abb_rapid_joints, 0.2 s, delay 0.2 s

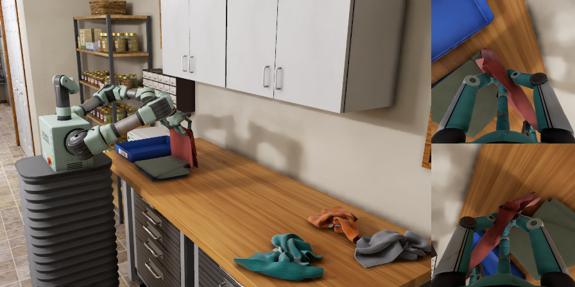R joints 117 23 -105 95 -126 86 50, 633 -86 215, 60 0 -80, -80 0 -60, 3, tips 0 -13 145, 6 5 142, -5 6 142. L joints 113 25 -97 95 -132 93 45, 633 94 216, 60 0 -80, 80 0 60, 3, tips 0 13 144, 3 -6 141, -7 -5 142. Torso joints 391. Base. Camera -395 -1935 765, 53 80 -28, 84 -55 1
T_ROB_R: MoveAbsJ [117.4,23.0,-104.8,94.6,-125.8,85.9,49.6], vmax, fine, tool0;
T_ROB_R: g_MoveTo 3.2;
T_ROB_R: Set_thumb [0.0,-13.3,145.3];
T_ROB_R: Set_index [5.6,5.5,142.2];
T_ROB_R: Set_middle [-4.6,6.2,141.7];
T_ROB_L: MoveAbsJ [112.6,24.9,-97.3,95.0,-132.2,93.1,44.8], vmax, fine, tool0;
T_ROB_L: g_MoveTo 2.8;
T_ROB_L: Set_thumb [0.0,13.0,144.5];
T_ROB_L: Set_index [3.4,-5.9,141.0];
T_ROB_L: Set_middle [-6.8,-4.9,142.0];
Set_torso [391.5];
Set_base [0.0,0.0,0.0];

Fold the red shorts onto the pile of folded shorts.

T_ROB_R: MoveAbsJ [116.3,25.5,-106.3,107.5,-133.2,87.1,60.7], vmax, fine, tool0;
T_ROB_R: g_MoveTo 7.6;
T_ROB_R: Set_thumb [0.0,7.7,133.0];
T_ROB_R: Set_index [-12.4,-7.1,127.6];
T_ROB_R: Set_middle [12.2,-6.8,128.1];
T_ROB_L: MoveAbsJ [110.9,27.6,-98.8,107.7,-138.7,94.6,54.9], vmax, fine, tool0;
T_ROB_L: g_MoveTo 5.5;
T_ROB_L: Set_thumb [0.0,-6.2,133.2];
T_ROB_L: Set_index [-10.8,6.2,128.7];
T_ROB_L: Set_middle [11.0,6.6,128.5];
Set_base [0.0,-0.2,0.0];
